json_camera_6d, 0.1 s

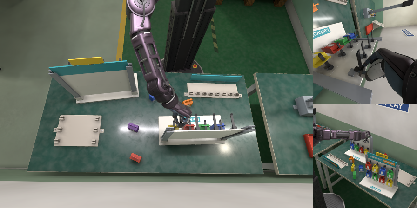R 101 83 652, -1 87 50, 100 -2 4, 4, tips 15 28 104, 14 50 105, 5 38 53, -9 36 47, -18 35 43. Base. Camera 920, 4 -34 -94
{"arm": {"position": [0.101, 0.083, 0.652], "rotation": [-0.046, -0.498, 0.866, 0.999, -0.017, 0.043], "gripper": 0.004, "thumb": [0.015, 0.028, 0.104], "index": [0.014, 0.050, 0.105], "middle": [0.005, 0.038, 0.053], "ring": [-0.009, 0.036, 0.047], "little": [-0.018, 0.035, 0.043]}, "base": [0.000, 0.000, 0.000]}

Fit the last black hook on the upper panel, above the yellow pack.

{"arm": {"position": [0.096, 0.091, 0.641], "rotation": [-0.045, -0.498, 0.866, 0.999, -0.017, 0.042], "gripper": 0.000, "thumb": [0.017, 0.050, 0.095], "index": [0.017, 0.028, 0.095], "middle": [0.005, 0.037, 0.053], "ring": [-0.009, 0.037, 0.047], "little": [-0.018, 0.035, 0.043]}, "base": [0.000, 0.000, 0.000]}
